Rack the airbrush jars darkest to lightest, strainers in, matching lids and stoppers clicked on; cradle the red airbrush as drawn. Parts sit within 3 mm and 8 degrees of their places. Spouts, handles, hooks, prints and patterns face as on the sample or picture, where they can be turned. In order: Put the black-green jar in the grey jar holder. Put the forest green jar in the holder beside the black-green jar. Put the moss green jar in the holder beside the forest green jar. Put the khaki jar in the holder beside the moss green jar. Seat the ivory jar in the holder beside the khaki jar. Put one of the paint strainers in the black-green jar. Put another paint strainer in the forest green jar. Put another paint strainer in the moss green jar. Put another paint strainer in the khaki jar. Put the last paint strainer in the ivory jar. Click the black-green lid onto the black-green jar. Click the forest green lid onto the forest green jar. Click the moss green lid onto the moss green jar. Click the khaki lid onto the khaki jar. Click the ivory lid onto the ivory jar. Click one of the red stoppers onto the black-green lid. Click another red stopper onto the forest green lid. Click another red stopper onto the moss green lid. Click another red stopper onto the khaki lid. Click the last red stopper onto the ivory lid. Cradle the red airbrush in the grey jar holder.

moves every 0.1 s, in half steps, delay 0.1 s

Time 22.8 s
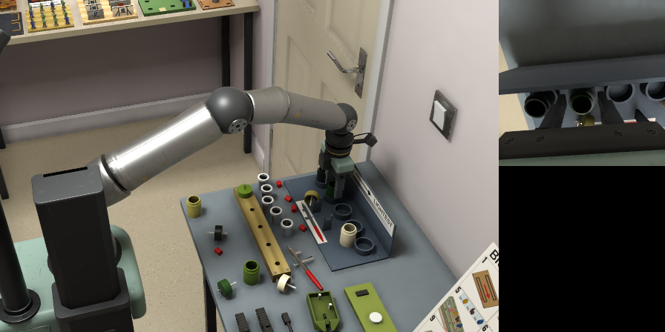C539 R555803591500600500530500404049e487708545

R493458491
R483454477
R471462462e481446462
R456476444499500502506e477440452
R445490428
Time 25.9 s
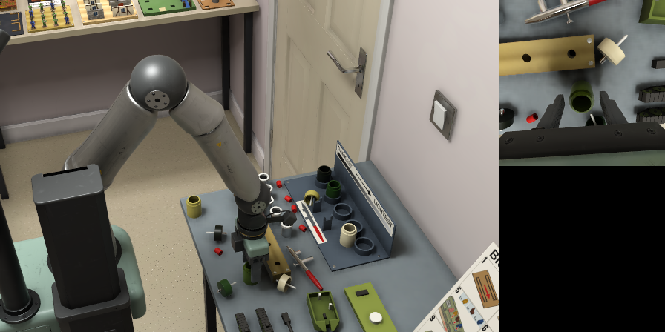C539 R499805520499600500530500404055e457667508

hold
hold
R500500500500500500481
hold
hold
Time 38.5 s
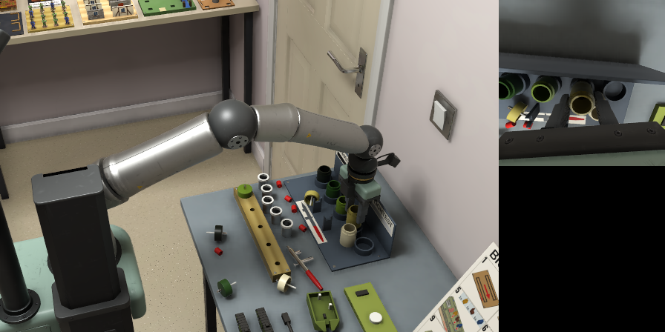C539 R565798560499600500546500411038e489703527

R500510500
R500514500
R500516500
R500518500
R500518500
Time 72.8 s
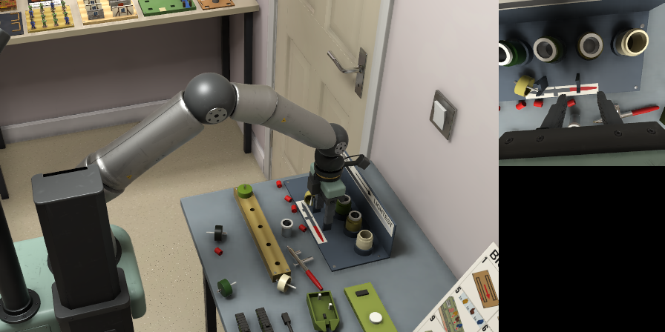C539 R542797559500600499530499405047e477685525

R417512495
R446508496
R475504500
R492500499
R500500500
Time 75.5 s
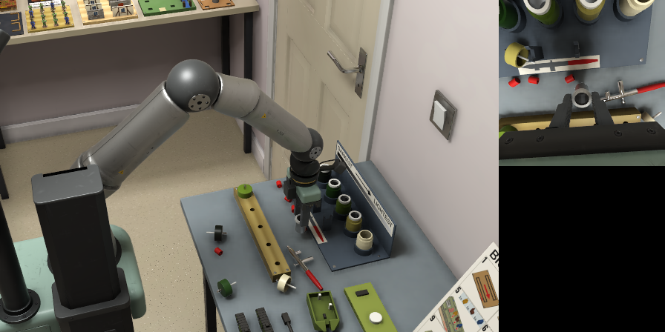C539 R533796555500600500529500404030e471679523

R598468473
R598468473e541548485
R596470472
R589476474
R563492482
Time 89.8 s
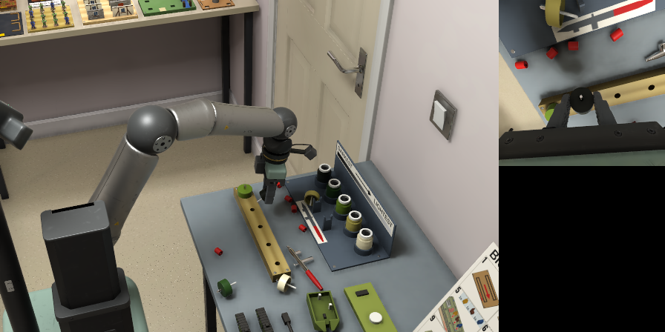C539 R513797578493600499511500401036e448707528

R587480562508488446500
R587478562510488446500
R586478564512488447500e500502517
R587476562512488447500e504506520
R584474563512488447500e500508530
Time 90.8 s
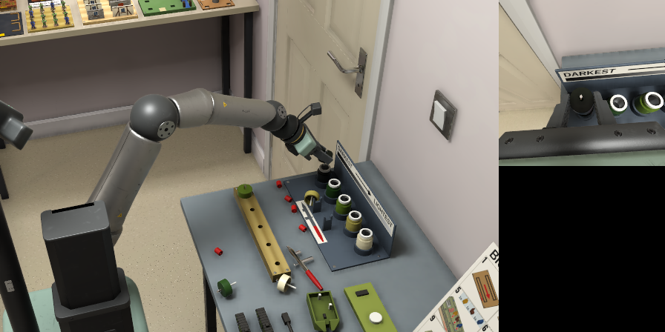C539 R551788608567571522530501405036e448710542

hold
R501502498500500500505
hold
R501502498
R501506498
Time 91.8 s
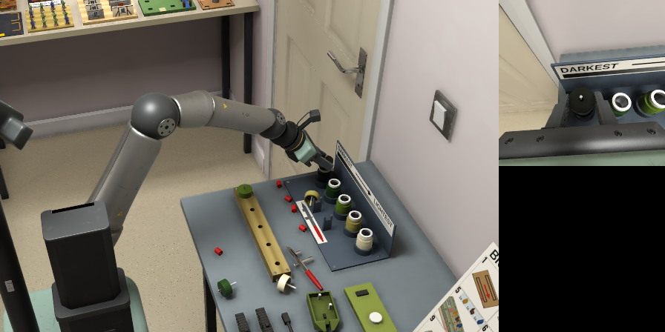C539 R551793607568570522530500405038e448711545

R500520500
R500520500
R500518500
R500520500499500502500
R500528500
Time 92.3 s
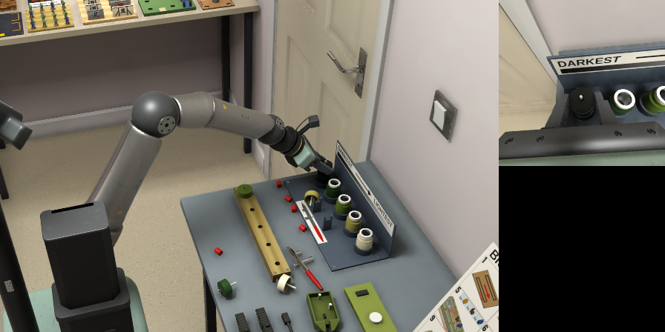C539 R551797607569569522530500405038e448712547

R500530500
R500528500
hold
R500522500498500506500
hold
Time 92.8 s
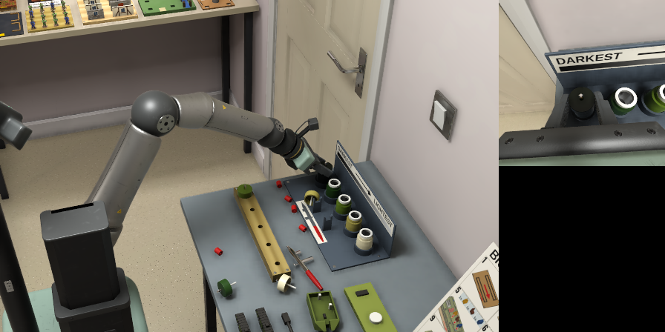C539 R551799607569569522530501405038e447713549

hold
R500524500
R500526500
R500530500
R500532500
R500534500
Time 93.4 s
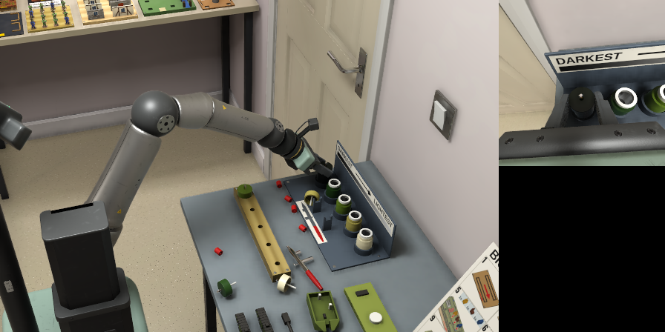C539 R551799607569569523530501405038e448713549

R500536500
hold
hold
R500522500
R500512500
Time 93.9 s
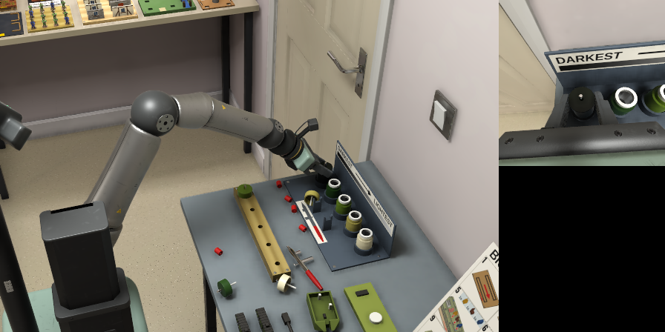C539 R551799607569568522530501405038e447713550

R500506500
R500502500499500502510
R500502500500500500509
hold
hold
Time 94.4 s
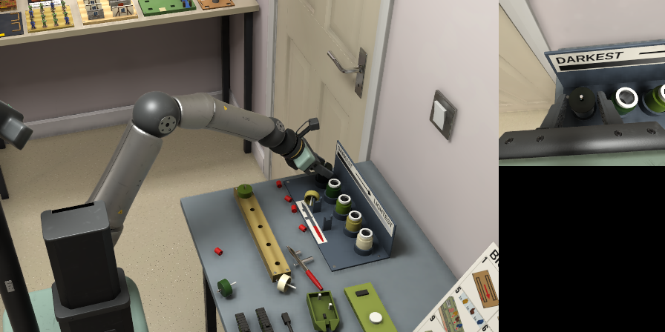C539 R552799607568570522530500405047e448713548

R500498500
R500490500
R498478499
R497460497499504502500
R494450492499508504500
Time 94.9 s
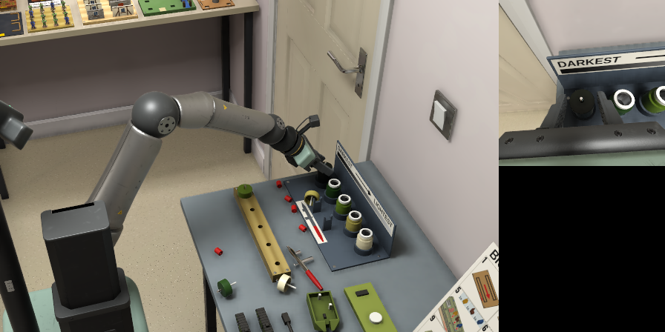C539 R551796607568570522530500405047e448712547

R490454480498514506500
R482466466499524510500e486486480
R470484453499534516500
R461498440498544518508
R457506434499550521500
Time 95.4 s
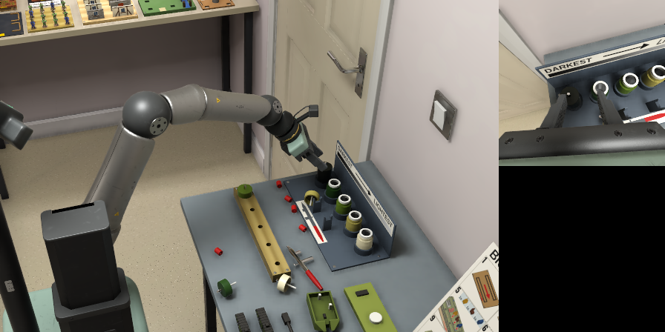C539 R546787598564577505507501400050e444708542

R454510431502552524500
R453514429504552525500
R452514431505554523500
R451512432507554522500
R449512434512554521500
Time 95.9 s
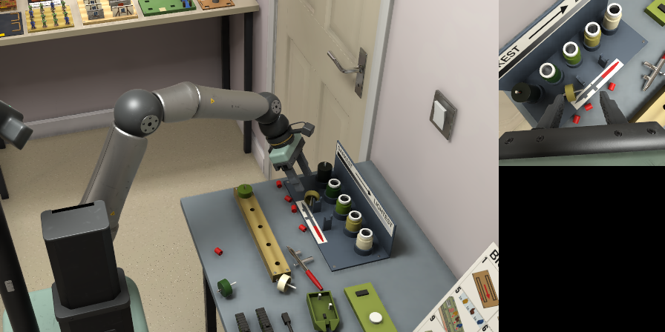C539 R533789579542589481458501409055e440706540

R451512434514554520500
R452510437514554520500
R452512437515554518500
R451510439518552515500
R451510441521552514500
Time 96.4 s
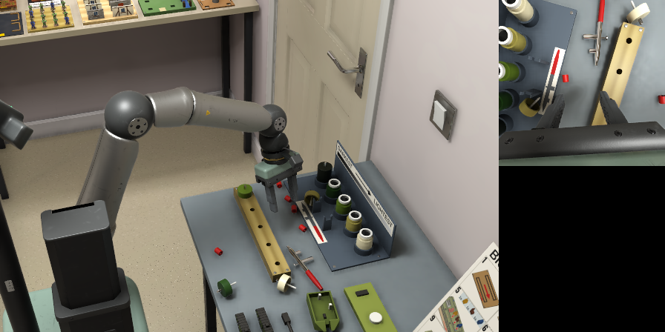C539 R519792561515597480418500442055e436703534

R454508442521552512500
R456508443521552507500
R456510443521554505500
R456510443522554503500
R459508441523552502500
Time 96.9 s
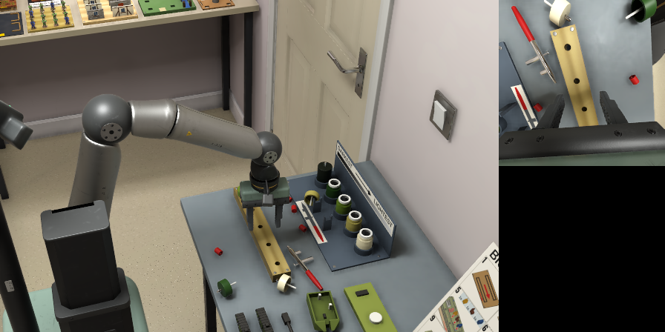C539 R506795545501600498400501491055e428699525

R458506443523552500500
R458508443522552497500
R461508442522552493500
R463506441522552491500
R463506441520552490500
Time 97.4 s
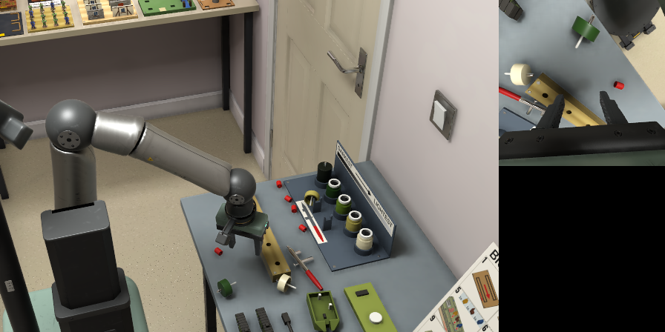C539 R495797529509598519409501541055e412696516

R464508439518552489500e430502488
R466506440517552487500e428504494
R469506443514550484500e430506495
R475504455511538487500
R483502469507524492500
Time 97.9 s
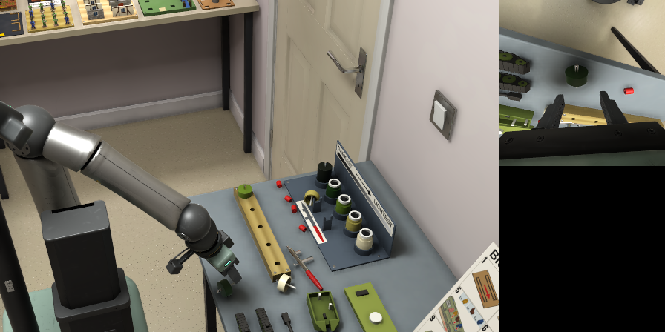C539 R486799512533591525439500579055e393697512

R493502485501512496500
hold
hold
hold
R500504500
R501512498
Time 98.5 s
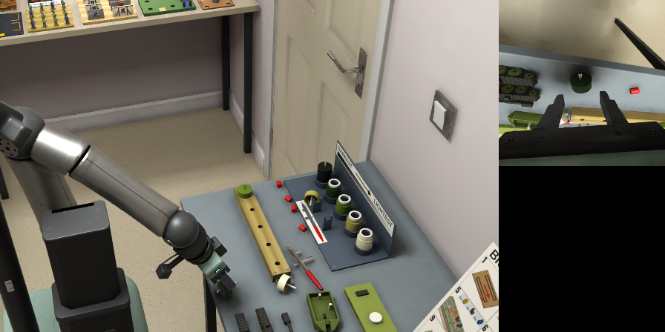C539 R484799510537590524445500584055e388698511

R501522498
R500530500
R499532502
R500532500
R501524498
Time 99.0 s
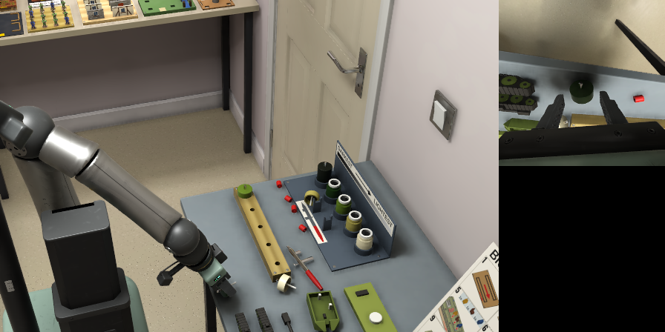C539 R484805509537590524445500583055e393697511

R503514499
hold
hold
R500500500502500501476
hold
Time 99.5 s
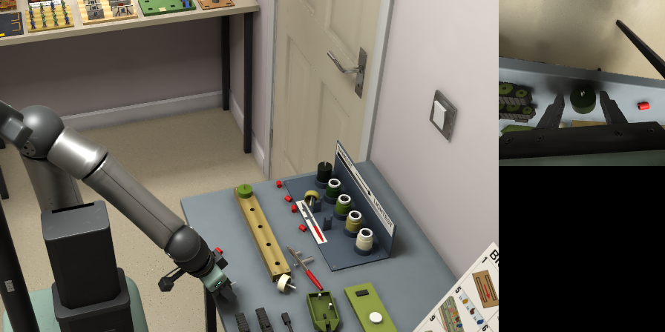C539 R485809509537590524445500584055e397697511

hold
hold
hold
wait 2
R497488501498500499500
R499476504497498501500
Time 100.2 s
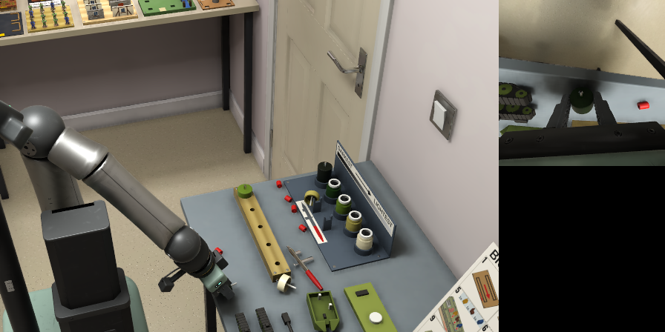C539 R485809509536590525445499583036e397697511

R507470515495488507500
R518472527492476512500
R527480539486462516500
R534488548481454519500
R537492551479450518500
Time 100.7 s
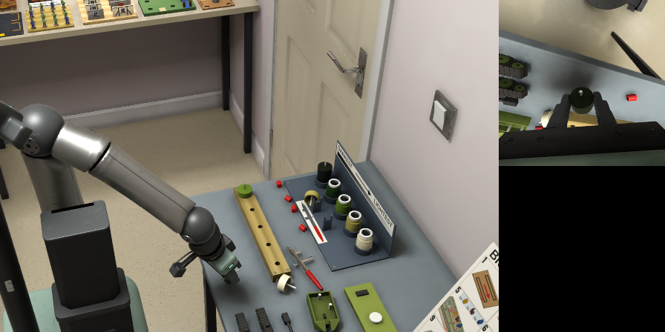C539 R488802515525594523431500572036e399696512

R538494549477450517500
R539494547476450515500
R539492547475450512500
R541490548472450507500
R543492547473452505500
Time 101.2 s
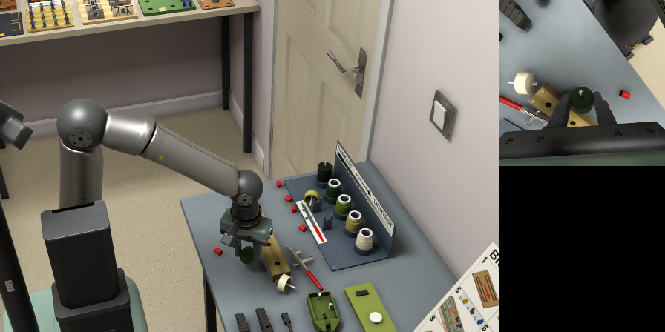C539 R498800529501600506405499531036e419697518

R544492545472452503500
R546492545470450500500
R545490547472450497500
R548490546472450495500
R549490547473450493500
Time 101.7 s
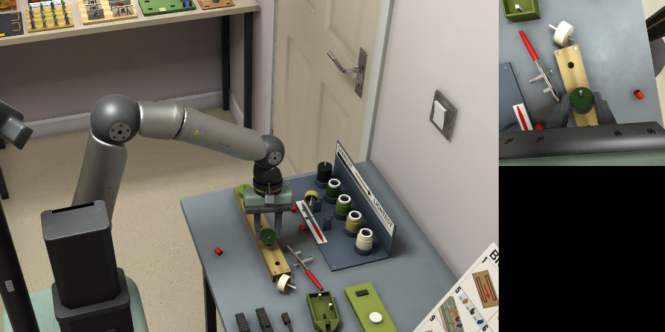C539 R511797542503598479401500484036e432701527

R551490549472450488500
R551488549474450485500e519510526
R552488552476450483500e516510522
R553488550477452481500
R551486554479450480500
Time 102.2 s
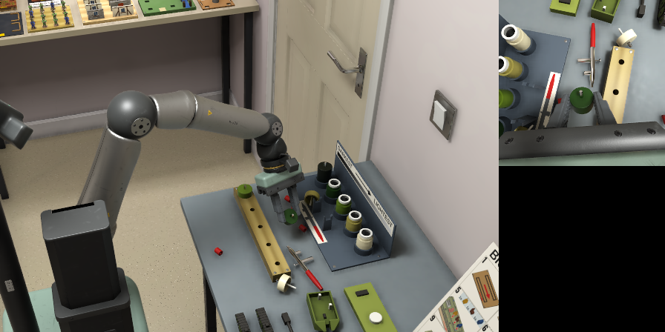C539 R525794555529588462420500440036e438704536

R553486554482450479500
R553486554483450475500
R552486556486450474500
R552486558488450473500
R553486561491450471500
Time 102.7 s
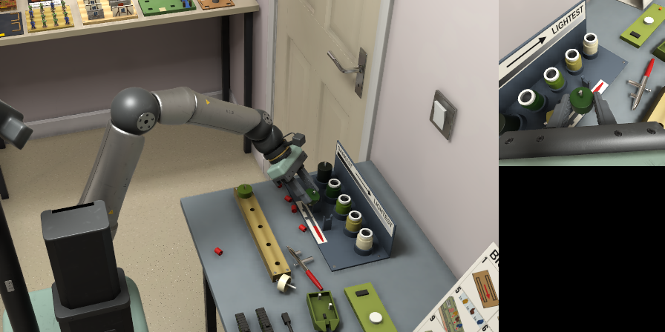C539 R540790571564571470458499409036e438706541

R551486560493450470500e504504508
R547486559497452472500e509506505
R544486556501454473500
R532500543501466479500
R516516527502480488500
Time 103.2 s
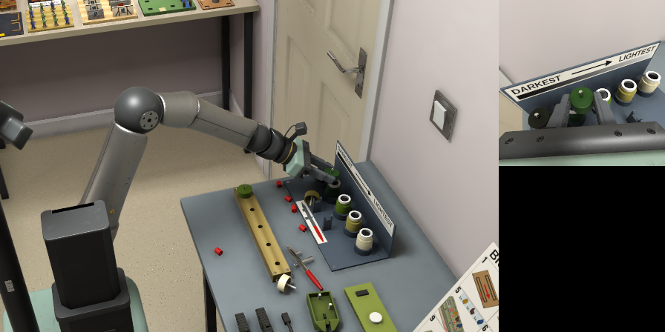C539 R554786588587549502503499400036e440707544

R509514511502490494500
R504504501
hold
hold
R500504500
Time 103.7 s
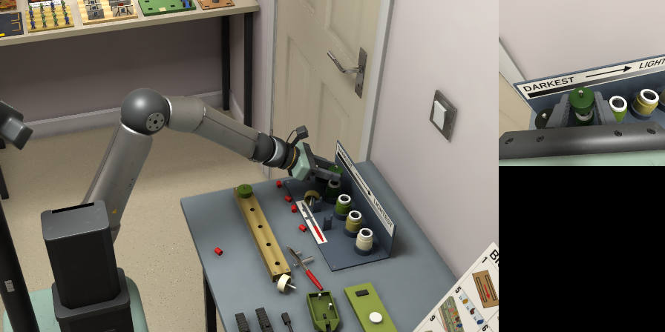C539 R556789591589544511513500401037e443709545

R501510498
R501518498499500502500
R500522500
R500522500
R500520500
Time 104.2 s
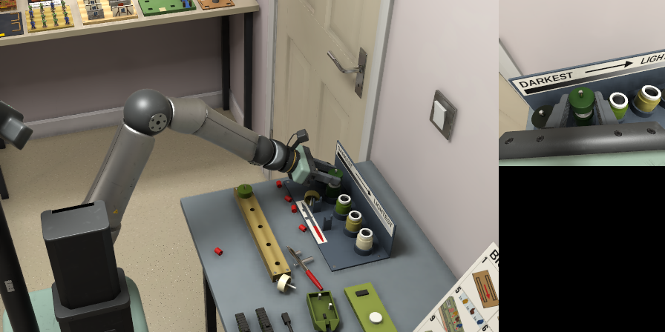C539 R556792591589545511513500401038e444710546

R500520500
R500520500
R501518498
R500516500
R500512500
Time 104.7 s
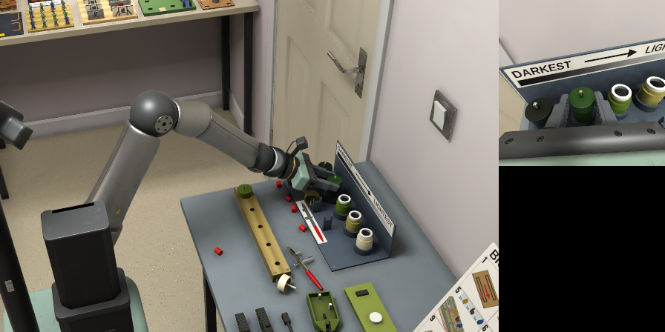C539 R556798591589545511513499401039e447712547

R500510500499500502500
hold
hold
R500512500
R500516500
R500522500498500506500
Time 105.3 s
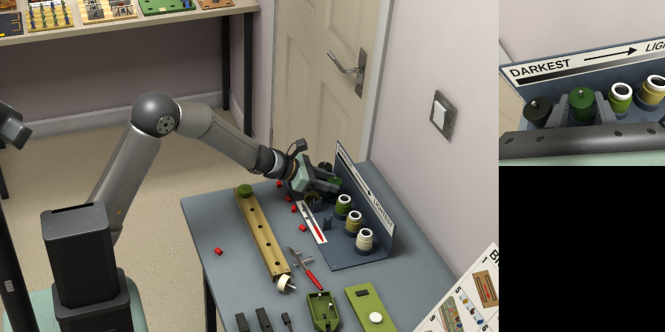C539 R556798591589544511512500401039e448712547

R500528500
R500532500
R500532500
R500532500
R500532500499498510500
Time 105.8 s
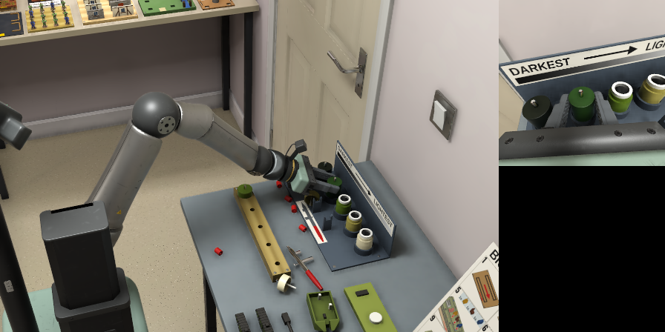C539 R556799591590543511512500401039e448713548

hold
hold
R500518500498500506500
R500510500499500504500
R500506500
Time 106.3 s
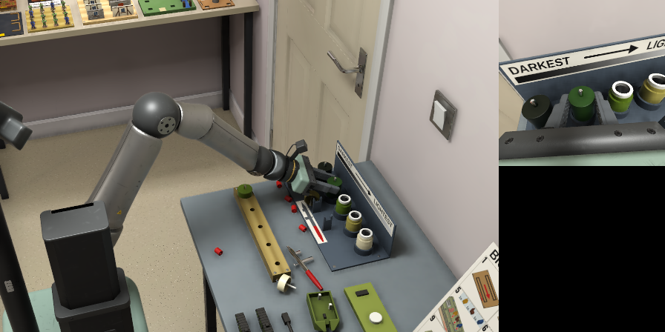C539 R556799591589544511513500401039e448713548

R500502500499500502510
R500500500499500502509
R500500500
hold
R500498500
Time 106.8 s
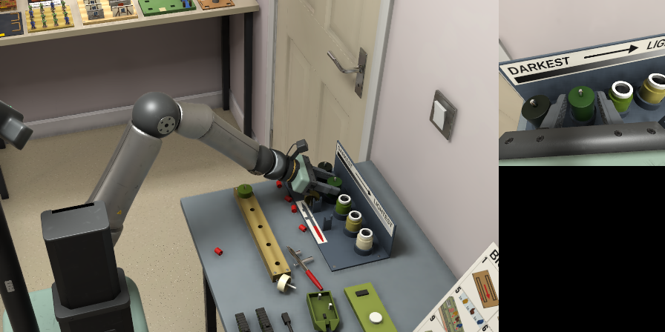C539 R556799591589545511513500401048e448712547

R500490500
R497480501
R491468501499500504500
R484458499499498510500
R467466497498498518500
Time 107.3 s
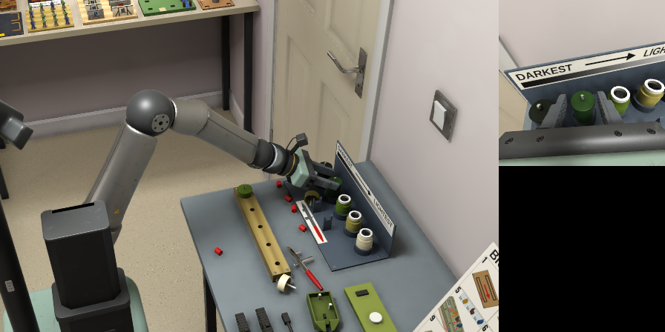C539 R555794591587547511513499401048e445710546

R453480501495496526508
R444492502496496530500e474478464
R441504499495496532500e492482449
R436512497495494534500e498488451
R422514498492494542500e496490456
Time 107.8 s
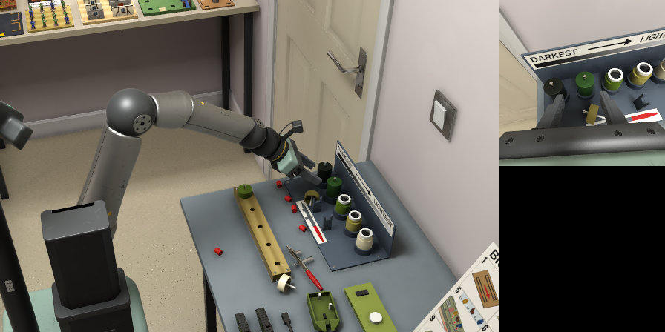C539 R541790591572568512517500401056e437704538

R408516498489492549500e496492463
R394518499489490556500e499494472
R389518497487490557500e502498482
R391516498487492557500e510502491
R392514499487492557500
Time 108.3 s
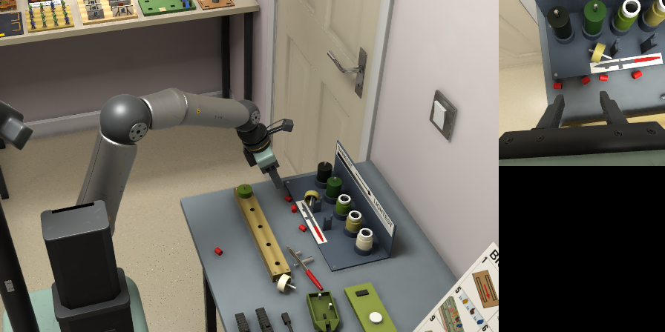C539 R514794591532594508525500403056e435702529

R410512496487492549500
R436508495488494534500
R463504496493498519500
R486502497497500508500
R499502497
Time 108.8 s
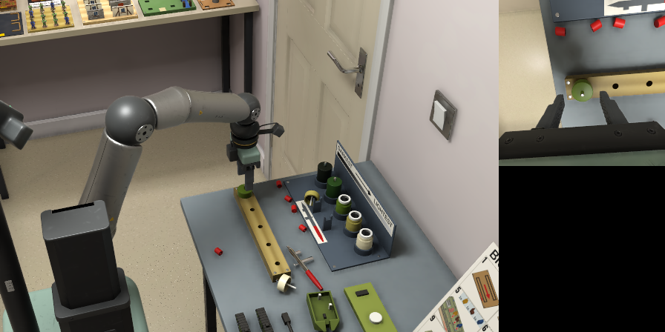C539 R496796590501600501530500405056e438703529

hold
hold
R500504500
R500508500
R500516500
R501526498
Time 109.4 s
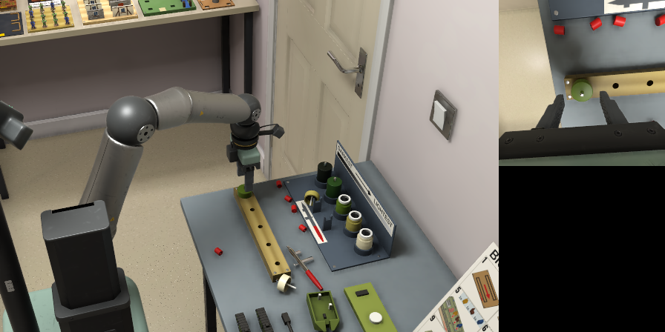C539 R496797590500600500530500405056e438703529

R501532498
R500532500
R499526502
R499518502
R500508500
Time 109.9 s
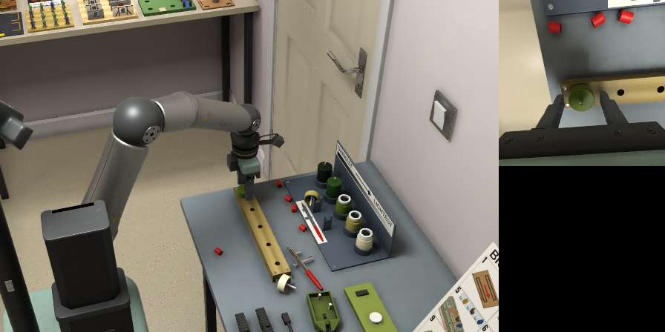C539 R496805590500600500530500405056e441705530

R500502500
R500500500500500500476
hold
R500500500
hold
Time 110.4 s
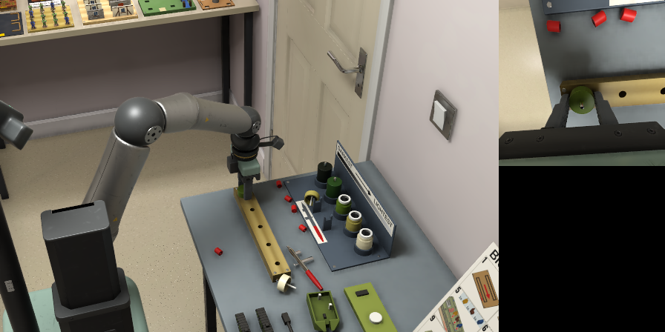C539 R496806590500600500530500405037e442705531

hold
hold
R500490500
R500476500
R500456500
R500440500
